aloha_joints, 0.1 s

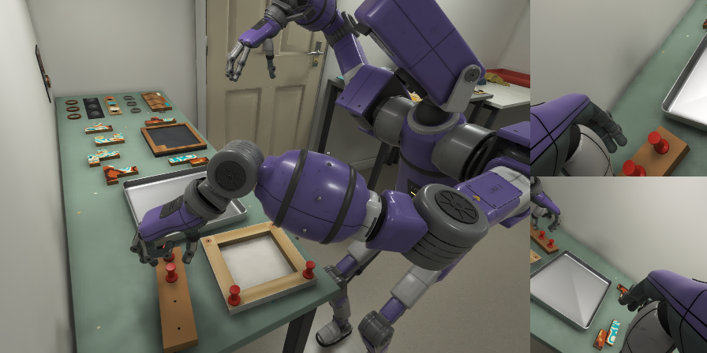R joints 71 126 -5 117 121 -70 20, 372 -362 277, 0 0 -100, 100 0 0, 96, tips 15 -12 123, 21 106 124, 4 106 125, -13 107 122. L joints 124 9 -77 54 71 -64 18, 708 -32 73, 0 0 -100, -88 47 -1, 38, tips 15 -21 124, 24 -73 126, 7 -73 126, -10 -40 66. Torso joints 300. Base. Camera 794 345 481, -49 -69 -53, -85 52 10
[2.165, 0.149, -1.344, 0.944, 1.239, -1.125, 0.317, 0.39, 0.015, -0.021, 0.124, 0.024, -0.073, 0.126, 0.007, -0.073, 0.126, -0.010, -0.040, 0.066, 1.241, 2.198, -0.095, 2.045, 2.111, -1.221, 0.348, 1.00, 0.015, -0.012, 0.123, 0.021, 0.106, 0.124, 0.004, 0.106, 0.125, -0.013, 0.107, 0.122, 0.300, 0.000, 0.000, 0.000]

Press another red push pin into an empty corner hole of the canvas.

[2.165, 0.151, -1.343, 0.945, 1.241, -1.126, 0.315, 0.38, 0.015, -0.022, 0.124, 0.024, -0.071, 0.126, 0.007, -0.071, 0.126, -0.010, -0.040, 0.066, 1.242, 2.197, -0.095, 2.044, 2.111, -1.221, 0.348, 1.00, 0.015, -0.012, 0.123, 0.021, 0.106, 0.124, 0.004, 0.106, 0.125, -0.013, 0.107, 0.122, 0.300, 0.000, 0.000, 0.000]
